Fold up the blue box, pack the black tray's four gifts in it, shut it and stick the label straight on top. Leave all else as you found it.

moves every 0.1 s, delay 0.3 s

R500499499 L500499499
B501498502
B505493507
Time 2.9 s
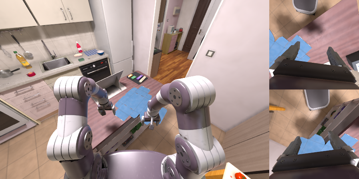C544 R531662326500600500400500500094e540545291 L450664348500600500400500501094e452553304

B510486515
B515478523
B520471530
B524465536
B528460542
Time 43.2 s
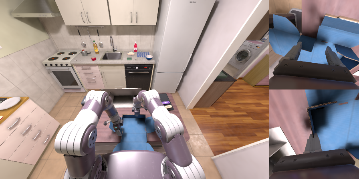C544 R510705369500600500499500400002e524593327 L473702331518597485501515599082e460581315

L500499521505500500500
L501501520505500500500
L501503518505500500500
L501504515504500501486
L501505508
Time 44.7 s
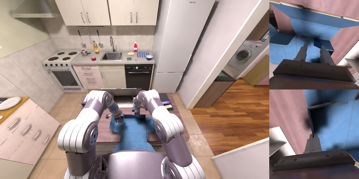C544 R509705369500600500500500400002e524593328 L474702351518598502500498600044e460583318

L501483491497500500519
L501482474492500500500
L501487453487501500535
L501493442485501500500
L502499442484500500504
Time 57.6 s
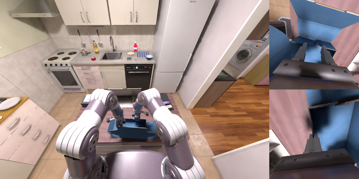C544 R509705356499600502496502400003e522586322 L473701337500600500502500600049e467578312

R499500503498501500500 L497507502500503499500
R500500505499502500500 L497506503500504499500
R500500504 L498505502
hold
hold
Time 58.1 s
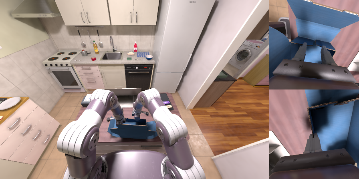C544 R509705358499600500494500400003e522587324 L473701340500600500505500600050e467579314

R500500503501500499538
hold
hold
hold
hold
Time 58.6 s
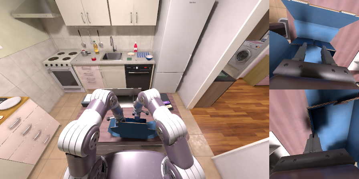C544 R510705359499600500493500400017e523588325 L473701341501600500507500600050e467579316

hold
R500495500
R500487500
R500477500
R500468500
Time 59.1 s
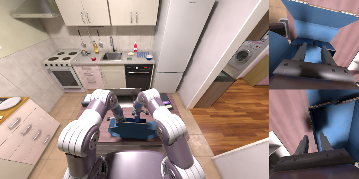C544 R510705360500600500493500400040e523588325 L473701341501600500507500600050e467579316

R506470498498504502504
R517481494496510504500
R526489491494514506505
R528491491494516507500
R528492491494516506505
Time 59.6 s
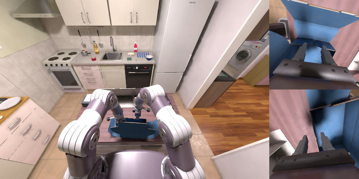C544 R512692359498600499489499401044e525578321 L473701341501600500507500600050e467579316

R528492491494516506500
R528492491494516506504
R528492491494516506500
R527493491494516506504
R527494491494516506500
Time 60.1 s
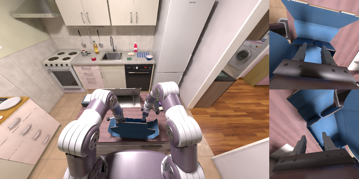C544 R527687354484598491461486409059e539573321 L473701341500600500507500600050e467579316

R527495489493515506500
R527496489494515506500
R527497490494516506500
R527498489494516506500
R527499489494516506500
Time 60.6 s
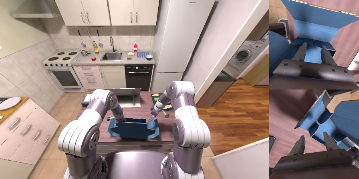C544 R542684348469594488440471426062e554570320 L473701341500600500507500600050e467579316

R527500489494516506500
R525501488494515506500
R522503488494515506500
R519506488494516506500
R515510487494516506500
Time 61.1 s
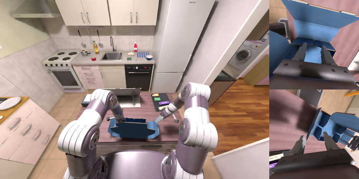C544 R556683342454588490425456451062e569571317 L473701341500600500507500600050e467579316

R510514486494515506500
R506518486494515506500
R502522485494516506500
R500524484495516505500
R499522485495514505500
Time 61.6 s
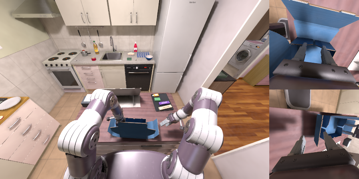C544 R565688335442581496421442479062e582577314 L473701341500600500507500600050e466579316

R498518488496512504500
R498512492497508503500
R499505497
hold
hold
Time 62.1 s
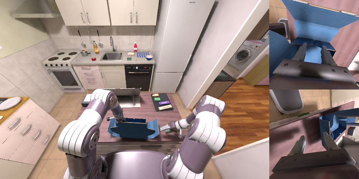C544 R565700328434575505426433505062e592589312 L473701341500600500507500600050e466579316

hold
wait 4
R489502500500500501500
R478506501500500503500
R469508502499499504500
R463507503498498503500
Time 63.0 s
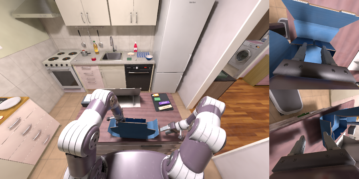C544 R564701328433574505426433506062e593590312 L473701341500600500507500600050e466579316

R460506502497497502500
R462503502496496501500
R466498501495494500500
R469493501493493498500
R473489501490491496500
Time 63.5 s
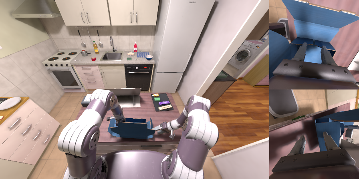C544 R547704329429571500430429506063e584595319 L473701341500600500507500600050e466579316

R476488501488490493497
R478491501488491490500
R480495501489492488500
R482498501490493487500
R484501501490494486500
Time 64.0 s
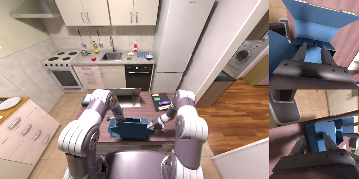C544 R532700330436574477424436506060e567591326 L473701341500600500507500600050e466579316

R487503500492496485500
R492504500493497484494
R496505500494498483500
R499506500495498483490
R501507500496499483500
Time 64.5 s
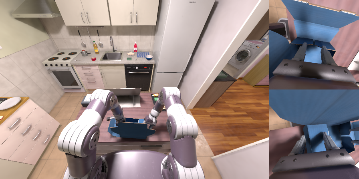C544 R525700330460581458409459507057e549588330 L473701341500600500507500600050e467579316

R501509501497500483488
R504512501498500484500
R503516501498500486495
R504520500497500491497
R503525499496500496492
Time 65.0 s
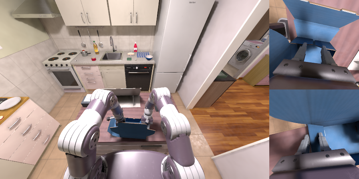C544 R526703330489585449401492508033e537590331 L473701341500600500507499600050e466579316

R505517499497500498500
R507511498499500498490 L500505499
R508509498499499498490
R509507498499499497490
R509506498499499497490
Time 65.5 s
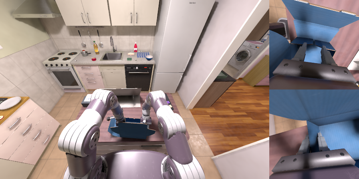C543 R528709331498583445400503508027e535599334 L473701342501600501507499600050e467580317

R508506498500499497490
R508506498499499497490 L501505499499500501500
R507506498499499497490
R507505498
hold
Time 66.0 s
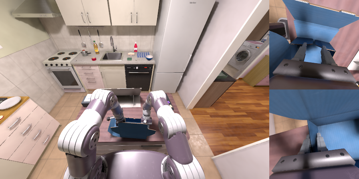C544 R529709331498583445400503508022e536598333 L474701341501600501507499600050e468579316

R507504498499499497490
R506502498
R506499498
R506498498
hold
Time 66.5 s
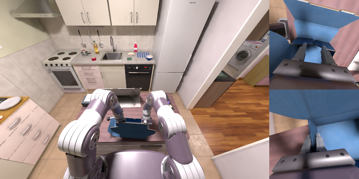C544 R529709330498583445400502508018e536599333 L473701341500600501507499600050e468579316

R505499498
hold
R505499498499500497492
hold
R504502498499500498497
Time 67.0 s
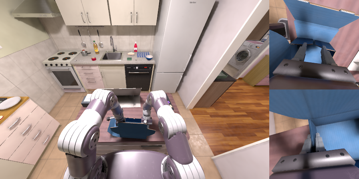C544 R530709330499583445400503508015e536598333 L473701341500600500507500600050e468579315

R504506498
R504506498
hold
R503504498499499498500
hold
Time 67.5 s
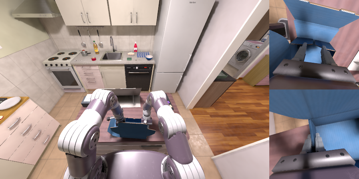C544 R530709330498583445400503508014e536599333 L473701341500600500507500600050e467579316

hold
hold
hold
hold
R502509498
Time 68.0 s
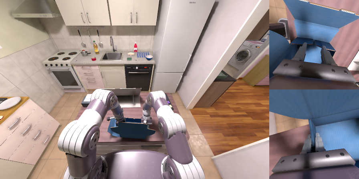C544 R530709331500583445400505508014e535599333 L473701341500600500507500600050e467579316

R502514498
R502520498
R502525498
R502526497
R502524497498500499510
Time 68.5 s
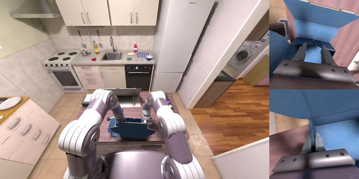C543 R530710332500583445400505507015e535600334 L473702342500600501507499600050e467580317

R501500502499500500500 L501501502500500500500
hold
hold
hold
R500499498498500500490 L500502501
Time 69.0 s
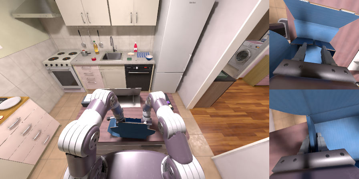C544 R530712332500586450400504507025e535600333 L473701341500600501507499600050e467579316

hold
hold
R500496497498500502510
R499490495497500503512
R500476495497500503500
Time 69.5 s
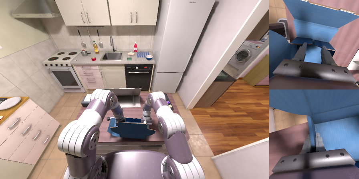C544 R530712331500584446400504507015e535601333 L473701341500600501507499600050e467579315

R500463496498500502500
R499459499501498502500
R498463501503495503500
R496478505504489503500
R494493509504484504500
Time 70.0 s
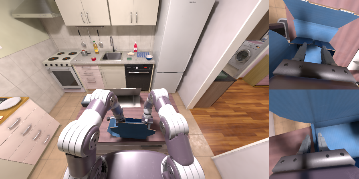C544 R530701330496583444400500507027e536593331 L473701341500600501507499600050e467579315

R493500511504482504500
R494501512504482504500
R494501512505483505500
R493501511505483505503
R493501511506482505500
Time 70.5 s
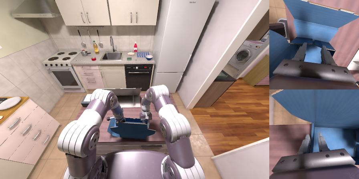C544 R527693334504587451402494482027e533584327 L473701341500600501507499600050e467579315

R493501511506482505500
R494500511506483505500
R494500512506483505500
R493501512506482505500
R492501511506482505500
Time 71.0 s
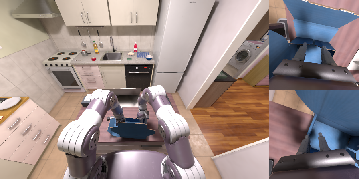C544 R524694340510592462414489450030e529583326 L473701341500600501507499600050e467579315

R492500511506483505500
R493500511506483505500
R493500512506483505500
R492500512506483505500
R492500511506482506500
